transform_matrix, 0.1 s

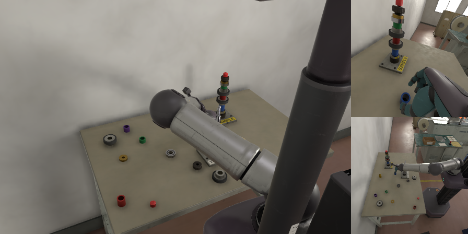R 683 -98 827, 39 0 -92, 0 -100 0, 28, tips 15 17 124, 15 77 125, 6 43 74, -10 40 66, -22 39 60. Camera -259 401 1605, 77 -29 -57, -35 -94 1
matrix: 0.919 0.004 0.394 0.683 0.004 -1.000 0.000 -0.098 0.394 0.002 -0.919 0.827; gripper: 0.028; thumb: 0.015 0.017 0.124; index: 0.015 0.077 0.125; middle: 0.006 0.043 0.074; ring: -0.010 0.040 0.066; little: -0.022 0.039 0.060

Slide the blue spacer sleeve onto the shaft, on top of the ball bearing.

matrix: 0.920 -0.001 0.391 0.682 0.000 -1.000 -0.003 -0.097 0.391 0.002 -0.920 0.824; gripper: 0.029; thumb: 0.015 0.016 0.124; ring: -0.010 0.041 0.066; little: -0.021 0.039 0.060
